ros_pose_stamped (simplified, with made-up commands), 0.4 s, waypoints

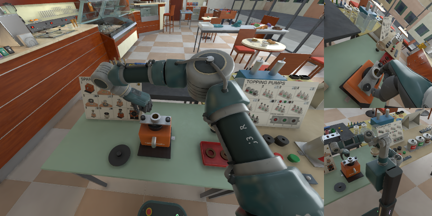R 480 133 251, 0 0 -100, 18 -98 0, 21, tips 14 21 124, 15 72 126, 6 43 69, -10 41 61, -22 40 55. Base. Head 6 46. Camera 134 9 637, 69 7 -72, 10 -99 0
pose: {position: {x: 0.4797, y: 0.1334, z: 0.2512}, orientation: {x: -0.996, y: -0.091, z: 0.001, w: 0.001}}
gripper: {position: 0.0213}
thumb: {thumb_x: 0.0138, thumb_y: 0.0211, thumb_z: 0.1244}
index: {index_x: 0.0151, index_y: 0.0723, index_z: 0.1256}
middle: {middle_x: 0.0061, middle_y: 0.0425, middle_z: 0.0688}
ring: {ring_x: -0.0100, ring_y: 0.0414, ring_z: 0.0609}
little: {little_x: -0.0216, little_y: 0.0398, little_z: 0.0554}
base: {forward: 0.0000, left: 0.0000, turn_left: 0.000}
head: {pan: 0.100, tilt: 0.801}

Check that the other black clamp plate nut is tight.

pose: {position: {x: 0.4814, y: 0.0887, z: 0.2467}, orientation: {x: -0.907, y: -0.420, z: 0.001, w: 0.002}}
gripper: {position: 0.0214}
thumb: {thumb_x: 0.0143, thumb_y: 0.0210, thumb_z: 0.1246}
index: {index_x: 0.0151, index_y: 0.0728, index_z: 0.1252}
middle: {middle_x: 0.0062, middle_y: 0.0433, middle_z: 0.0739}
ring: {ring_x: -0.0100, ring_y: 0.0415, ring_z: 0.0642}
little: {little_x: -0.0214, little_y: 0.0395, little_z: 0.0586}
base: {forward: 0.0001, left: -0.0008, turn_left: -0.001}
